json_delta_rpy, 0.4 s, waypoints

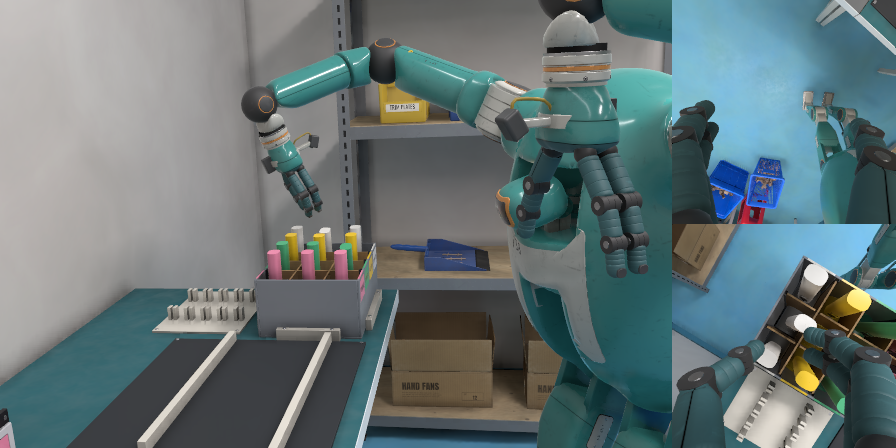R 366 -493 203, -38 -3 -93, -7 100 -1, 38, tips 0 -28 145, 12 27 146, -12 27 146. L 359 358 317, 0 0 -100, 0 -100 0, 126, tips 0 75 145, 12 -74 147, -12 -74 147. Base. Camera 785 900 497, -32 -92 -23, -94 34 -5

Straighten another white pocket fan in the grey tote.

{"right": {"position": {"x": -14.7, "y": 21.8, "z": 4.4}, "rotation": {"roll": -0.2, "pitch": 0.3, "yaw": 24.5}, "thumb": {"thumb_x": 0.0, "thumb_y": -0.3, "thumb_z": 0.1}, "index": {"index_x": 0.0, "index_y": 0.1, "index_z": -0.1}, "middle": {"middle_x": 0.0, "middle_y": 0.1, "middle_z": 0.0}}, "left": {"position": {"x": -0.2, "y": -0.2, "z": -0.8}, "rotation": {"roll": 0.0, "pitch": 0.1, "yaw": 0.0}}, "base": {"forward": 0.1, "left": 0.1, "turn_left": 0.0}}
